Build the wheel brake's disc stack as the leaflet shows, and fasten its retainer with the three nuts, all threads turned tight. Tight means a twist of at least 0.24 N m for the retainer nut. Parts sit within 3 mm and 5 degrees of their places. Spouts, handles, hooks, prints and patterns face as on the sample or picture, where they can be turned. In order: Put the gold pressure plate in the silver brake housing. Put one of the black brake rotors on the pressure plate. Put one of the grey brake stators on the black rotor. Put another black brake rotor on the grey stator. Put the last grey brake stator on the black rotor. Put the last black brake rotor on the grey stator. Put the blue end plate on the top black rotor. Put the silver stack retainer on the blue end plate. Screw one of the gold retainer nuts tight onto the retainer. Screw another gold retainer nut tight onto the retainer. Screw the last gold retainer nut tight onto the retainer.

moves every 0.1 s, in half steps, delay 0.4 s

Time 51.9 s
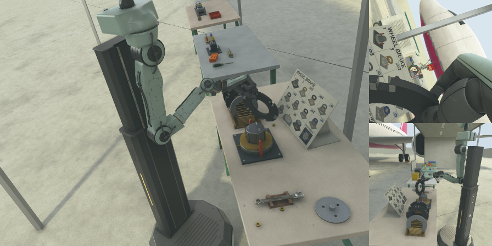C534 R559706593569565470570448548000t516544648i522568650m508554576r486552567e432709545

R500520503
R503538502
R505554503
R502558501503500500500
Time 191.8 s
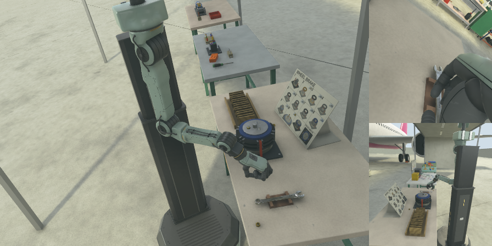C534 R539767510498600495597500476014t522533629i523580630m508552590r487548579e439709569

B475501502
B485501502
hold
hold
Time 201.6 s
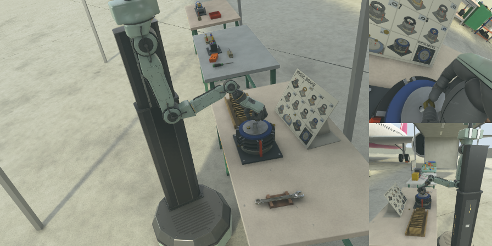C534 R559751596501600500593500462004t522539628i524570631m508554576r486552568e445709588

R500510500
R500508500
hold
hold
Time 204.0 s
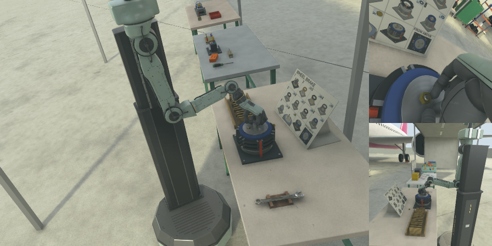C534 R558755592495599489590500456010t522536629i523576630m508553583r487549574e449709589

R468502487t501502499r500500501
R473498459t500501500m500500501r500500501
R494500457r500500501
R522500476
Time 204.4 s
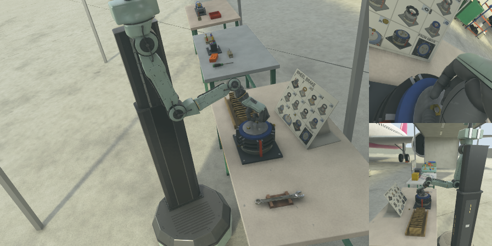C534 R559755599494599488590500456009t522536629i523576630m508552588r487549578e451709590

R534500511i500499500r500500501
R529500542
R503500544m500500501
R482500526t505503499
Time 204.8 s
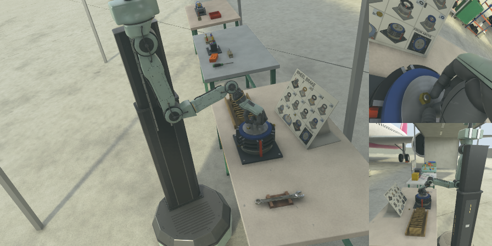C534 R558755592495599489590500456009t522537629i523577630m508552589r487549579e449709589

R466502489
R473498459t501500500
R493502454
R520500475t499499500
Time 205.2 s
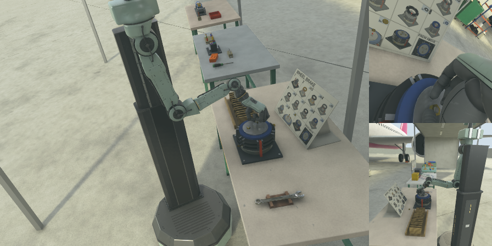C534 R559755599494599489590500456009t522536629i523576630m508552589r487549579e451709590

R534500511
R529500542
R503500544
R482500526t504503499
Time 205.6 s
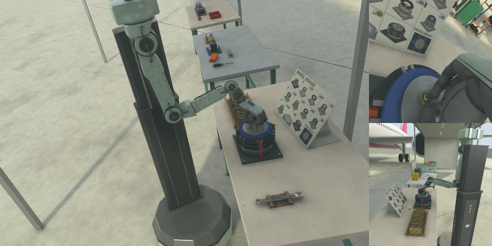C534 R558755592495599489590500456009t523536629i523576631m508552590r487549579e449709589

R466502489
R473498459
R495502455
R520500475
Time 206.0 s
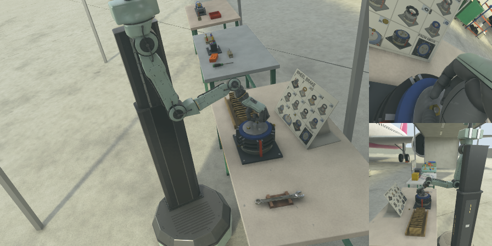C534 R560755599495599489590500456010t521535629i523576631m508552590r487549579e452708590

R534500511
R529500542
R503500544
R480500525t504503499
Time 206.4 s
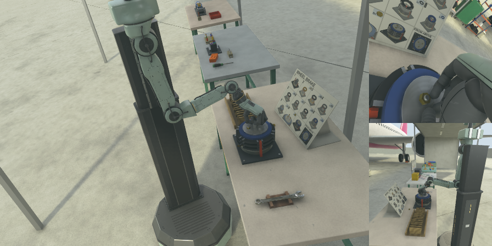C534 R558755592495599489590500456009t522536629i523577631m508552590r487549579e449709589

R466502489
R473498462t499500500
R492500473t499500500
R514498500
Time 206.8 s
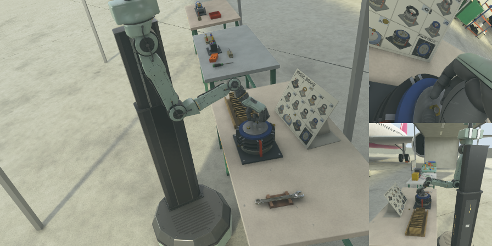C534 R559755599494599488590500456009t522536629i523576631m508552590r487549579e451709590

R519498511i500498499
Ri500499500
Ri500501500
Ri500501500
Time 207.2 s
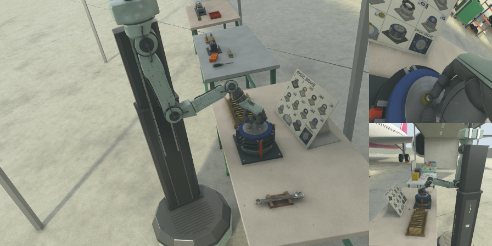C534 R557755595495599489590500456009t522536629i523577631m508552590r487549579e449709589

hold
hold
R500502493
R500502483
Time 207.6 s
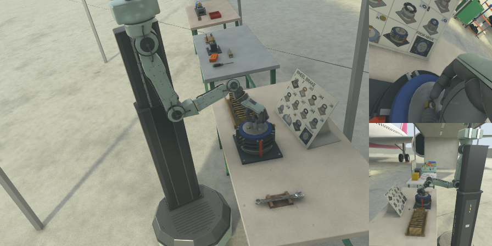C534 R559755596494599489590500456009t522536629i523577630m508552590r487549579e450709590

R501502478
R504500483
R516500512
R520500541
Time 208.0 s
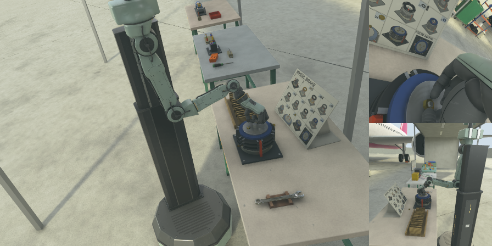C534 R559755594494599489590500456009t522536629i524577630m508552590r487549579e450709589

R503500544
R483500527t505502499
R468502490
R472498460t501500500
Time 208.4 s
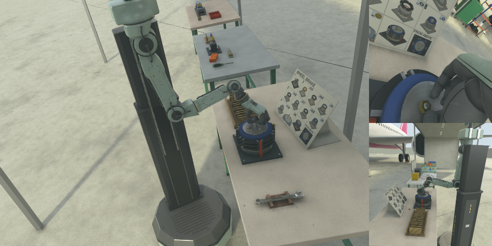C534 R560755595494599489590500456011t518535629i524577630m508552590r487549579e452708590

R493500454
R521500473i500496499
R535500513i500499500
R530500544
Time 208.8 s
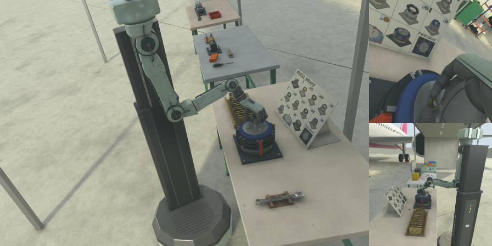C534 R556755595495599489590500456010t523536629i523579631m508552590r487549579e447709589

R503500544
R480500525t503503498
R465502487t501501499
R473498459t500501500
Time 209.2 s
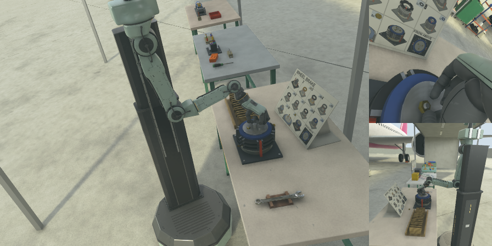C534 R561755596494599489590501456012t520533630i523576630m508552590r487549579e452708590

R495502455
R522502476i500497499
R534500511
R529500542
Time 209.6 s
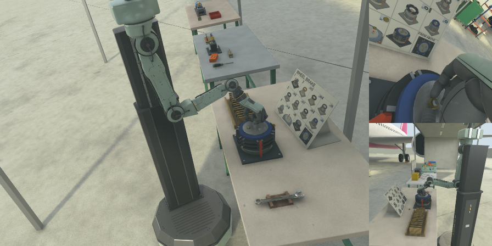C534 R556755595495599489590500456010t523536628i523579631m508552590r487549579e448709589

R503498544
R480498525
R465502487
R473500459
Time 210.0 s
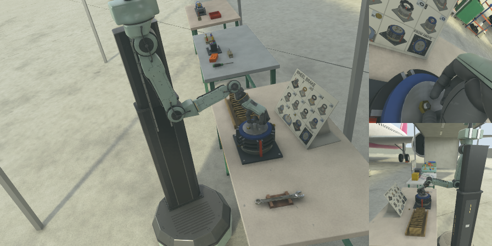C534 R561755596494599489590500456012t519533630i523576630m508552590r487549579e452708590

R495502455
R522500476
R534500511
R529500542
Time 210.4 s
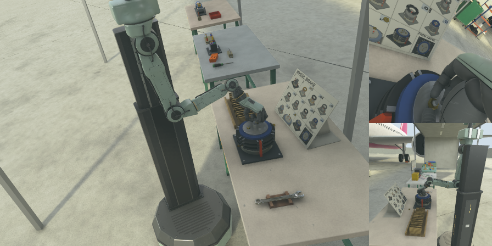C534 R556755595495599489590500456010t522536629i523578631m508552590r487549579e448709589

R503500544
R478500524
R465502487
R473498459
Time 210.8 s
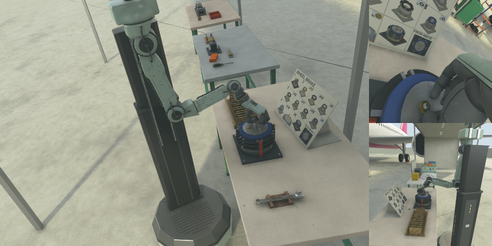C534 R561755596494599489590500456012t519533630i523576630m508552590r487549579e452708590

R493502454
R520502475
R534500511
R530500538500498500500
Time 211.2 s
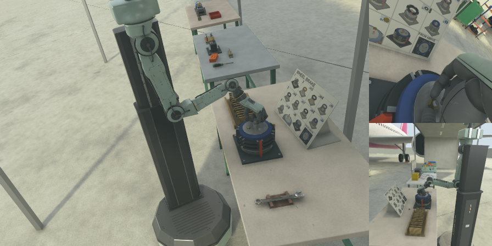C534 R557755597495599489590500456010t522536629i523579631m508552590r487549579e449709590

R508498527500488500500
R488498504501478498500
R484502491500474500500t503503498
R493498493500476500500t501501499
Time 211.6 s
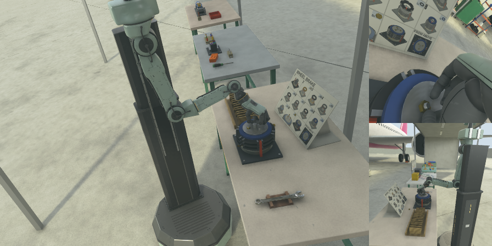C534 R561755595494599489590501457012t519533630i523576630m508552590r487549579e452708590

R500496500501484498500
hold
Rt499499501
hold
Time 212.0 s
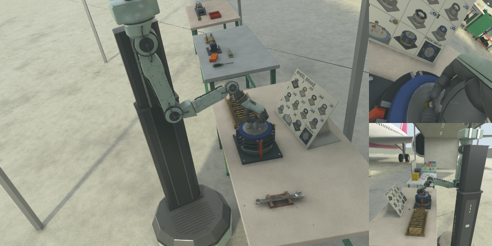C534 R559755595496599488596500473008t523537628i523576630m508552590r487549579e447709588

Rt499500500i500499500
R500500497500492500500t500504500i501495500
R501500498500484500500
R502500501500488500500t500504500i500495500
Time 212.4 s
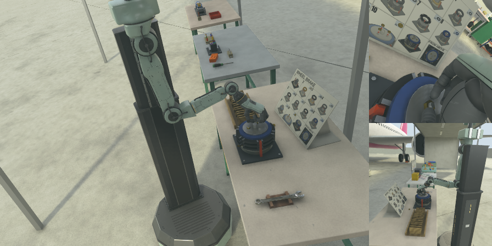C534 R559755596497599488597500476009t522536629i523576630m508552590r487549579e447709588

Ri500495500
Rt500497500i500495500
Rt501501498i501497498
Rt501510494i502490493m500500497r500500497
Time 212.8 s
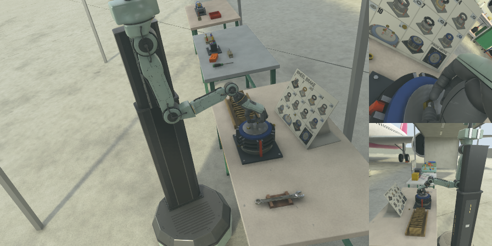C534 R559755596498599488599500483004t522539629i524572630m508552590r487549579e446709588

R498502499t502519490i503483489m500499496r500500496
Rt503521489i504481488
Rt502522489i503480488m500500496r500500497
Ri501480488m500500496r500500497
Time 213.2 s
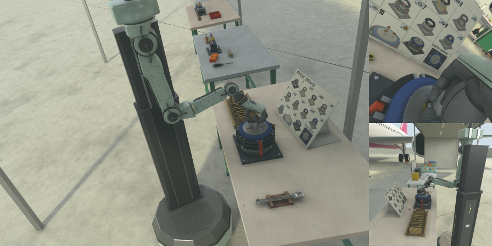C534 R560755596498599488599500483003t522538628i524570630m508552589r487549579e446709588

Rm500500496r500500497
Rt504522488i503479487m500500496r500501497
R498502499500508500500m500500496r500501497
R498502499500518500500
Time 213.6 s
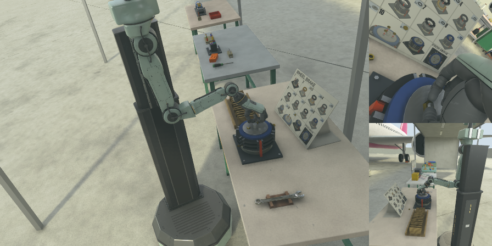C534 R560755596498599488599500483002t521539629i525570631m508552584r487549574e446709588

R498502499499526502500m500501497r500501497
R498502499499530502500
R498502499500530500500
R498502499500530500500m500502498r500501498
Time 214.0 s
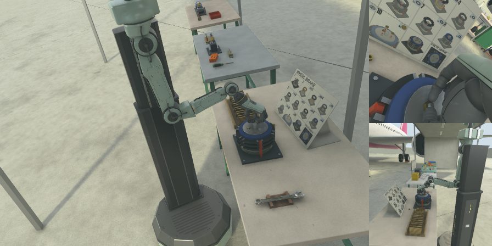C534 R559755596498599489598500479002t521539629i525570631m508552579r487550571e446709588

R498502499500528500500
R498502499499526502500
R498502499499520502500
R497502498500514500500
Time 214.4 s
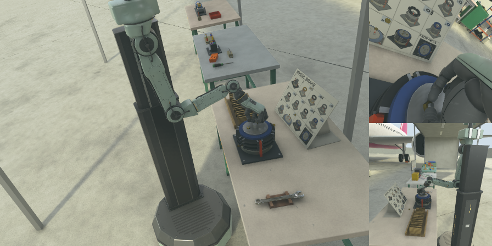C534 R559755596495599490590500456003t521539629i525570631m508553577r487551568e450709589

R497502498500512500500
R498502499500512500500
R498502499500512500500
R497502498500514500500t507522488
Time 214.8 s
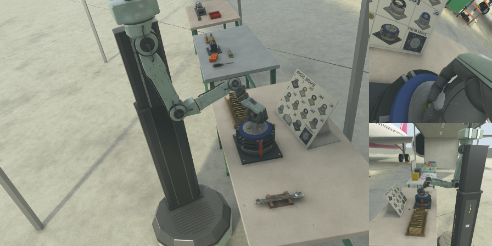C534 R559755596493599490583500444004t520539629i526570631m508554575r487552567e453708591

R497502498500514500500
R497502498499512502500
R497502498499512502500
R497502498500514500500
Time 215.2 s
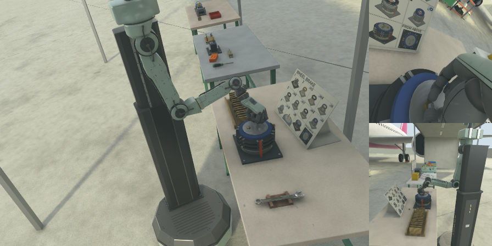C534 R559755596493599491577500437004t519539629i526570631m508554575r487552567e455708592

R496502499500514500500
R496502499500512500500
R496502499500512500500
R496502499500514500500
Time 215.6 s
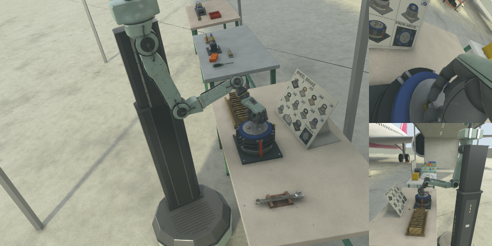C534 R559755596492599491572500430004t519539629i526570631m508554575r487552567e458707593

R496502499500514500500t509523487
R496502499500512500500
R496502499500514500500
R496502499500514500500
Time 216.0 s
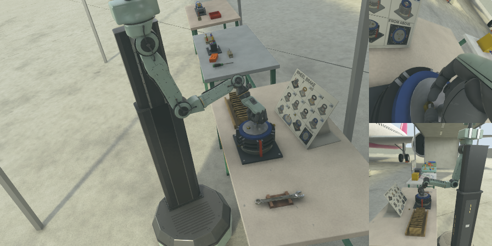C534 R559755596491599492566500424004t518539629i526570631m508554575r487552567e460707593

R494502498499514502500
R494502498499514502500
R494502498500512500500t511523486i503479487
R494502498500510500500
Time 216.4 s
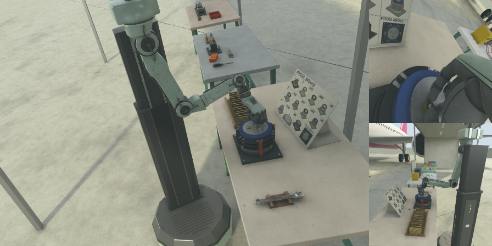C534 R559755596491599493559500419004t518539629i526570631m508554575r487552567e462706594

hold
hold
hold
Rt505513494i502489494
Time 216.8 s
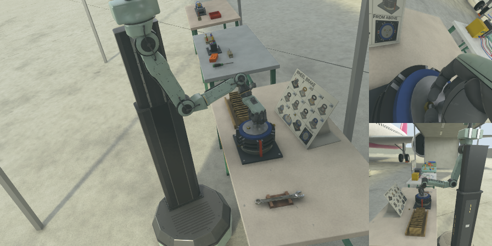C534 R559755596490599493553500415005t519539629i525570632m508554575r487552567e464706595

R491500496t499500500i500499500
R491498496500496500500t500499500i500501500
R492498497500488500500
R496500499501476498500t500498500i500501500
R500500500500468500500t500498500i500502500
R502502501500464500500t500495500i499506500m500500501r500500501
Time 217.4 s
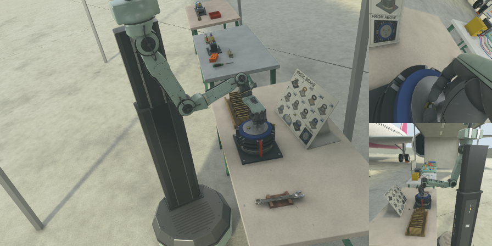C534 R559754596490599493553500415005t520538630i525570632m508554575r487552567e464706595

R502502501500464500500t501496500i499508499m500499506r500498506
R500502500501468498500t502498500i499505499m500499507r500497508
R500500500501472498500t502501499m500500507r500497508
R498500499500484500500m500500507r500499506
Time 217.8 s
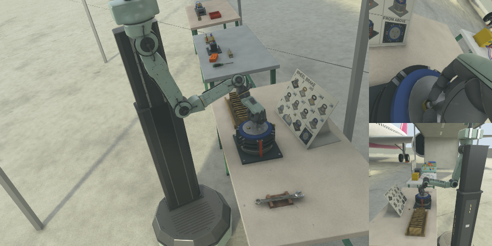C534 R558754595491599491568500427008t520536629i524572632m508554575r487552567e458707593

R500500500i500499500m500499506r500500505
Rm500499505
hold
Rt500501500i500498499
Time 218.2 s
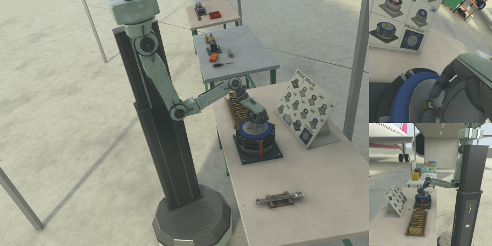C534 R559755596493599490583500445013t522534629i523578631m508554583r487548575e453708591

Rt500504501i500495500
R501500498i501495500
Rt500504500i500495500
Ri501495500
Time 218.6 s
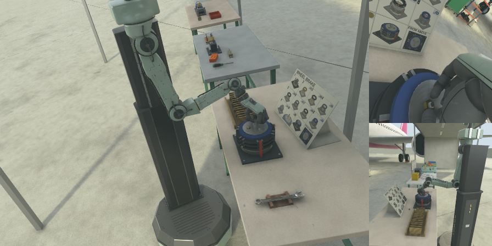C534 R559755596493599490584500445011t522535628i523578631m508552589r487549579e453708591

Rt500497499i500495500
Ri501495500
Rt501502499i501497498
Rt501504499m500500499r500500498
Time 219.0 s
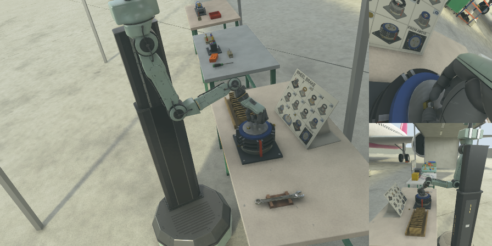C534 R559755595493599490584500445005t522539629i524572631m508552589r487549579e453708591

Rt501505498i501496497m500500497r500500497
Rt500505499i500495498
Rt501505498i501494497m500500497r500500497
Rt501506498i501493497m500500498
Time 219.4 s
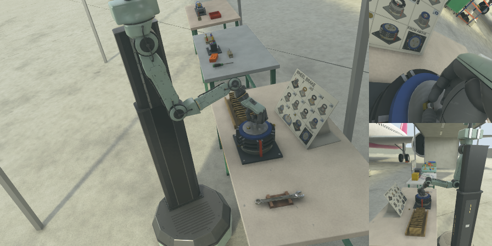C534 R559755595493599490583500445004t522538628i525569631m508552589r487549579e453708591

Rt501507497i502492496m500500498r500501498
Ri501491496m500500498
Rt501508497
hold
